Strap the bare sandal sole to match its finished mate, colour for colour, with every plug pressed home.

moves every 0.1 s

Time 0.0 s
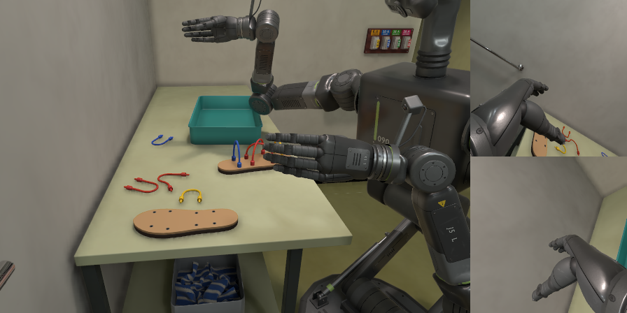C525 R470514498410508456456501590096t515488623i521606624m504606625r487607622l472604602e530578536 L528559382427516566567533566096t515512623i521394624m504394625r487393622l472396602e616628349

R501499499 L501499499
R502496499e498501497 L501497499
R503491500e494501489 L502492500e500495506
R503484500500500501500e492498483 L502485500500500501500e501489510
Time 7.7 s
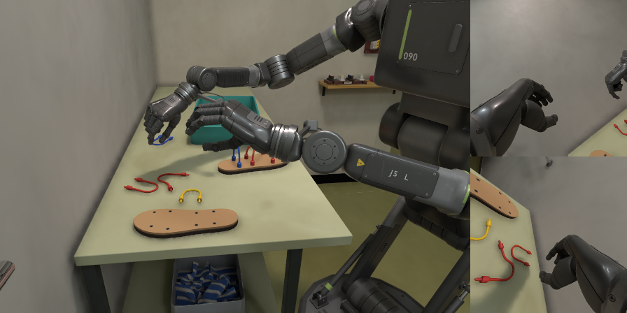C525 R447588456456590499452475416016t515525624i515568625m506543575r490540566l479539560e540551525 L488558388418549529548587488027t515475625i521432625m504432625r488432622l472429609e611566345

R495535485518490501500
R495532486517491502500
R496527488515491502500
R498519491510493501500
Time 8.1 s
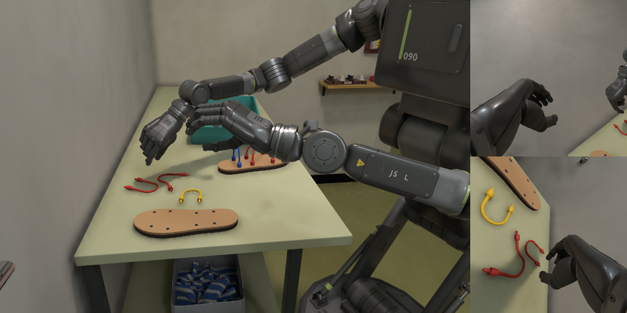C525 R444601451454588513464495407016t515525624i515568625m506543575r490540566l479539560e535553514 L488558388418549529548587488027t515475625i521432625m504432625r488432622l472429609e612566345

R499511495506496500500
R500504498503499500500
hold
R502499499
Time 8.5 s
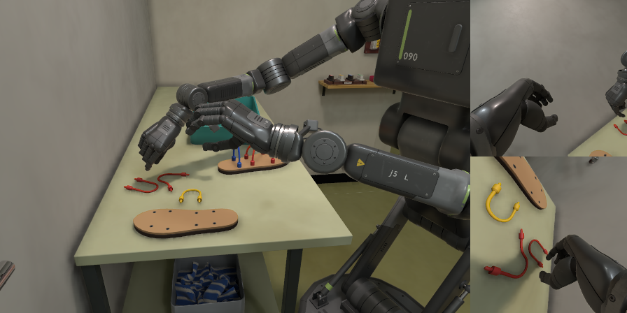C525 R444604450453587516467500405016t515525624i515568625m506543575r490540566l479539560e534553511 L488558388418549529548587488027t515475625i521432625m504432625r488432622l472429609e612566345

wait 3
L501498499
R502497499 L502497499
hold
hold
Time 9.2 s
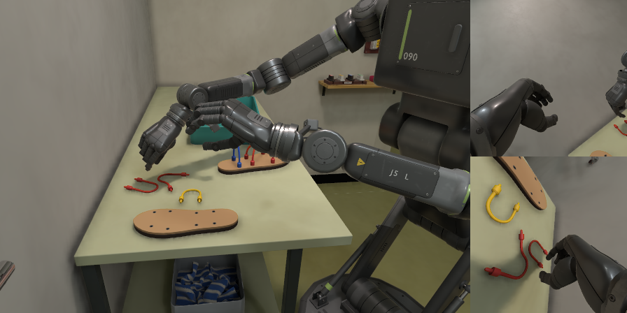C525 R444604450453587516467500405016t515525624i515568625m506543575r490540566l479539560e534553511 L488557388418549529548587488027t515475625i521432625m504432625r488432622l472429609e612566345

L502499499
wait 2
R500498499
R497498498
R492500497
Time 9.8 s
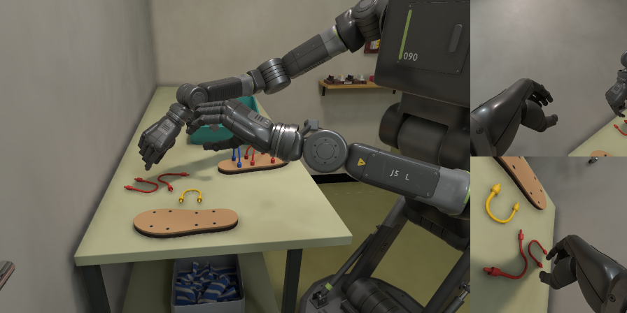C525 R444604450453587516467500406016t515525624i515568625m506543575r490540566l479539560e534553511 L488557388418549529548587488027t515475625i521432625m504432625r488432622l472429609e612566345

R487502496
R485506496
R485509496
R488514499
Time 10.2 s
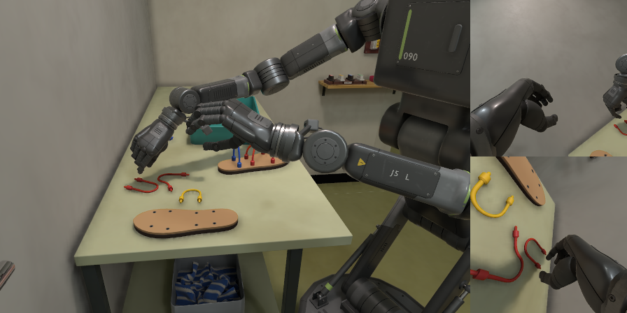C525 R438606448453587516467500405016t515525624i515568625m506543575r490540566l479539560e531552504 L488557387418549529548587488027t515475625i521432625m504432625r488432622l472429609e612566345

R492516500
R496515501
R498512501
R499508501
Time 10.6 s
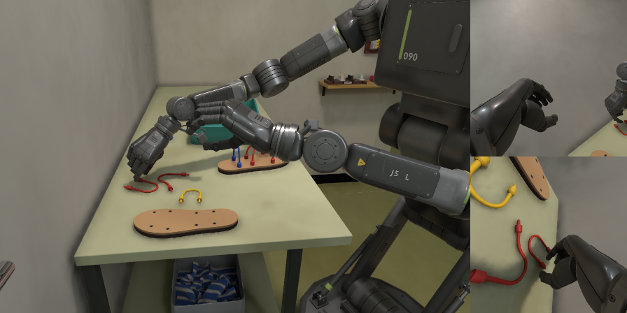C525 R435612448453587516467500405016t515525624i515568625m506543575r490540566l479539560e531552498 L488557387418549529548587488027t515475625i521432625m504432625r488432622l472429609e612566345

R500505500
hold
hold
R501498500
hold
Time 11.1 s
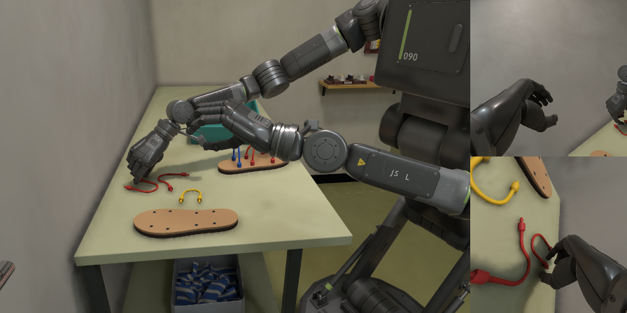C525 R434614449453587516467500405016t515525624i515568625m506543575r490540566l479539560e530552497 L488557387418549529548587488027t515475625i521432625m504432625r488432622l472429609e612566345

hold
Rt500504500i500496500
Ri500495500
Rt499504500i500495500
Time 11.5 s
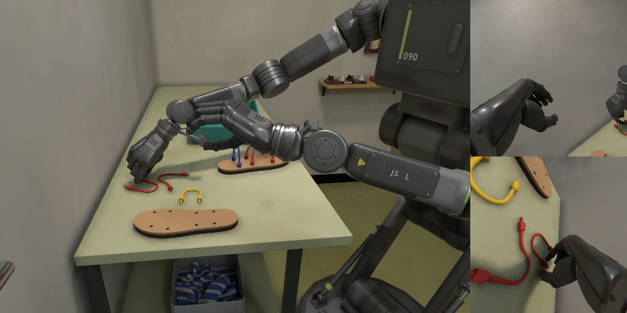C525 R434614449453587516467500405011t515528624i515564625m506543575r490540566l479539560e530552497 L488557387418549529548587488027t515475625i521432625m504432625r488432622l472429609e612566345

Rt500504500i501495500
Rt500504500i501495500
Rt500504500i501495500
R501497499t500504500i500495500
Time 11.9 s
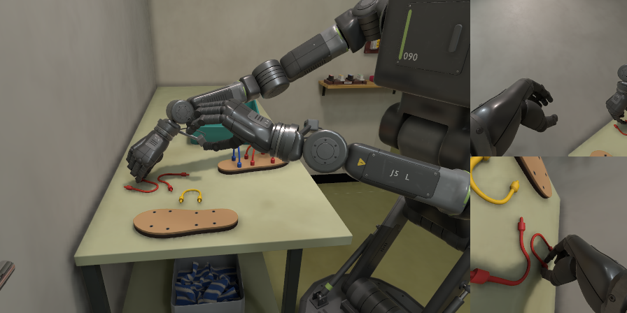C525 R434614449453587516467500405003t515533624i516558626m506543575r490540566l479539560e530552497 L488557387418549529548587488027t515475625i521432625m504432625r488432622l472429609e612566345

Rt500504500i500495500
R502493500t500504500i500499500
R502489500t500503499i501495498m500500499r500500499l500500499
R504482498t501507497i502491496m500500497r500500497l500500497
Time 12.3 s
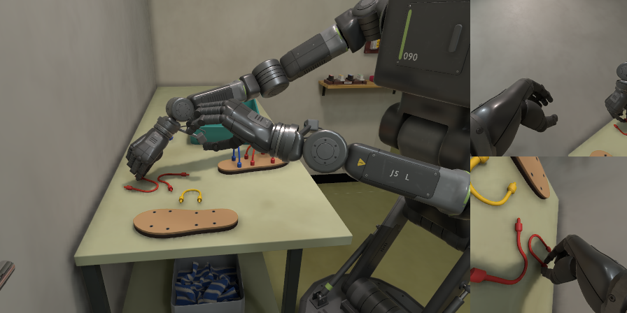C525 R434612449453587516467500405001t515534624i516556626m506543574r490540566l479539559e530552498 L488557387418549529548587488027t515475625i521432625m504432625r488432622l472429609e612566345

R507477495499500498500t501510496i502488495
R515472489496501495500t501511496m500500497r500500497l501500497 L501499500
R522469483494502492500t501511497i501490497m500500497r500500497 L500500500
R531467475492502490500t501511497m500500497r500500497l501501498 L498501501
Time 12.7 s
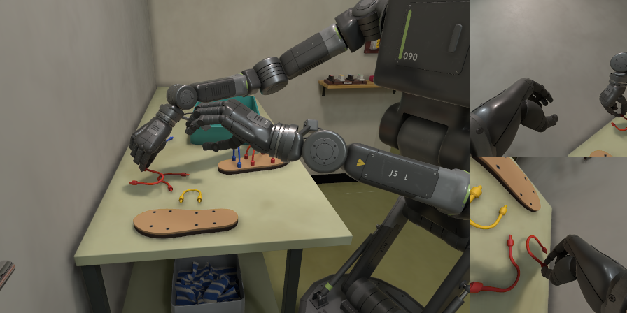C525 R440602444460591512466497406000t515535624i516555625m506544570r490540562l479539556e531551503 L488558388418549529548587488027t515475625i521432625m504432625r488432622l472429609e612566345

R535465470491502488500t502512496i502489496m500500497r500500497l500500498 L496502502
R539465468489502486500m500500497r500500497l500500498 L494503502
R539465467489502485500i502488495m500500497l500500498 L493504502
R540466467489502485500t501512496m500500497r500501498l500501498 L493504502
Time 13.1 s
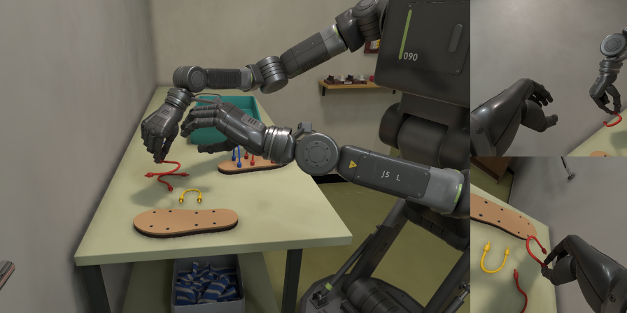C525 R455589432476597500462491408000t515535624i516555625m506544566r490540559l479540553e531551506 L485559389418549529548587488027t515475625i521432625m504432625r488432622l472429609e609566346

R539466467489502486500 L493504503
R540465467489502486500m500500497r499501498l500501499 L492504503
R539466469490502486500 L493504503
R536468470490502487500 L494503502
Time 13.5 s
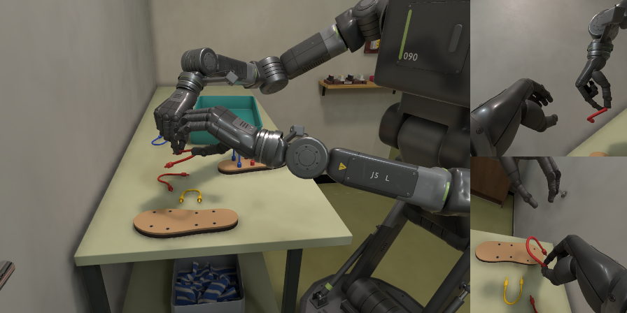C525 R471577419494599487458486410000t515535624i516555625m506544563r490541557l478541552e531551505 L482561390418549529548587488027t515475625i521432625m504432625r488432622l472429609e606565348

R532472473491502488500t502512496i502488496m500501499r500502499l500501499e497499494 L495502502
R524480481494501491500 L497501501
R516486487496500494500 L498501501
R509492494
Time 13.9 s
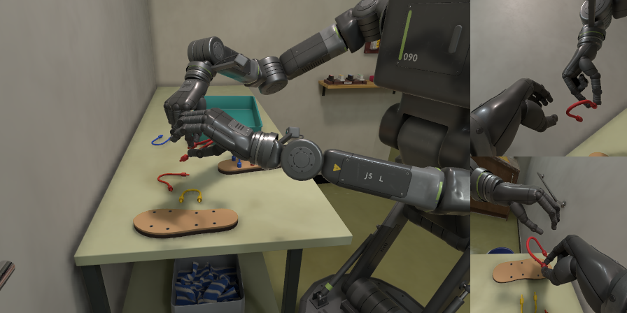C525 R479570412505598480455484412000t515535624i516555625m506545562r490543556l478542551e530551503 L480562390418549529548587488027t515475625i521432625m504432625r488432622l472429609e605565350

R504496497499500499500
hold
hold
R501499500
B500500493
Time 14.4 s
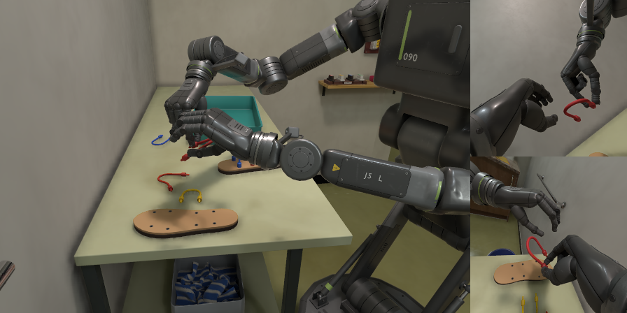C525 R479570412505598479455484412000t515535624i516555625m506545562r490543556l478542551e530551503 L480562390418549529548587488027t515475625i521432625m504432625r488432622l472429609e605565350

B500500478
B501500458
B501501444
B501501436
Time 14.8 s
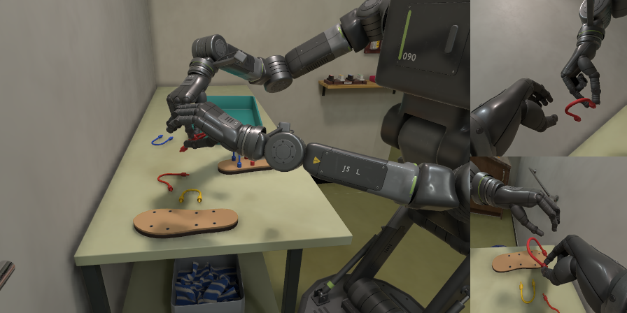C525 R477570427503598479446484417000t515535624i516555625m506545562r490543556l478542551e537551512 L475562405421549537547587483027t515475625i521432625m504432625r488432622l472429609e596565352

B501500434
B501500438
B501500449
B500500466
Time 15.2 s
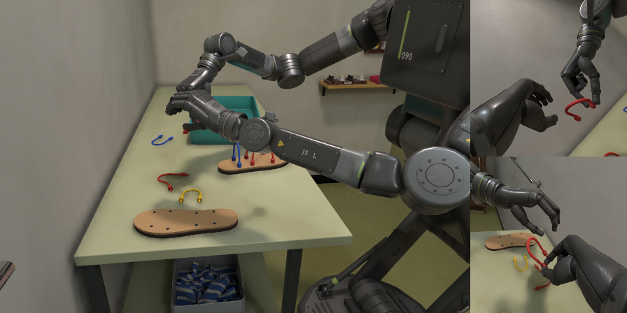C525 R477570453500598478433484428000t515535624i516555625m506545562r490543556l478542551e551551526 L471562432429549550543587475027t515475625i521432625m504432625r488432622l472429609e581565359

B500500485
hold
hold
hold
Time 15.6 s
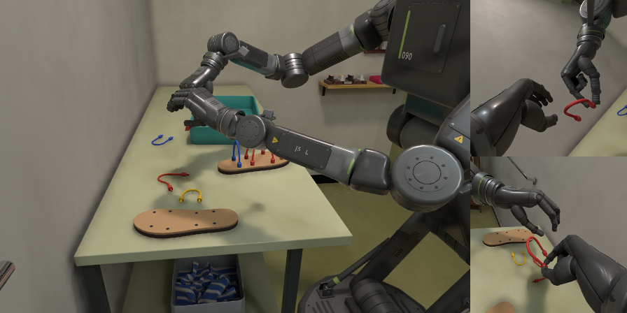C525 R477570456499598479431484430000t515535624i516555625m506545562r490543556l478542551e553551528 L471562436430549552542587474027t515475625i521432625m504432625r488432622l472429609e579565360

hold
hold
hold
hold
